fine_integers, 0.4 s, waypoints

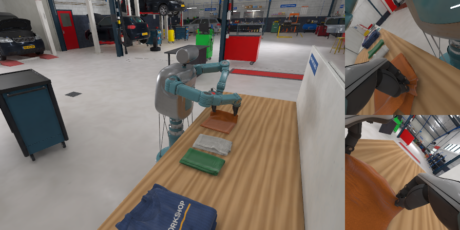R 542 34 874, 1 8 -100, 11 99 8, 1, tips 16 36 126, 22 52 126, 9 53 125. L 359 40 871, 1 10 -100, 12 99 10, 0, tips 13 -36 124, 22 -48 125, 4 -51 125. Base. Camera 704 -1514 1623, -39 80 -45, 90 43 -3
54237,3429,87414,1745,31293,1280,86,1570,3638,12565,2216,5174,12612,891,5273,12507,35944,3960,87083,1840,31288,1539,0,1282,-3590,12426,2170,-4759,12479,382,-5109,12483,0,0,0

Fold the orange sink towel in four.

54072,2713,88006,1732,31264,1431,0,2079,7928,10272,1739,2318,11122,534,4019,11797,35841,3258,87804,1834,31253,1697,0,2037,-7534,10408,1751,-2262,11050,499,-3856,11824,-4,1,0
